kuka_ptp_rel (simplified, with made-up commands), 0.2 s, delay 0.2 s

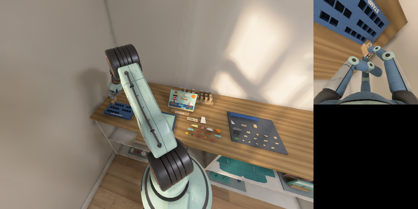R joints 45 46 78 25 44 -69, 498 -424 125, 31 2 -95, 94 13 31, 26, tips 0 29 102, 16 8 150, -15 8 150. Torso joints 314. Base. Head -73 46. Camera -8 133 728, 20 -67 -72, -96 -28 0

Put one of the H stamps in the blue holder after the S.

PTP_REL {A1 0.00, A2 0.05, A3 -0.14, A4 0.10, A5 0.27, A6 -0.27}
GRIP(10.9)
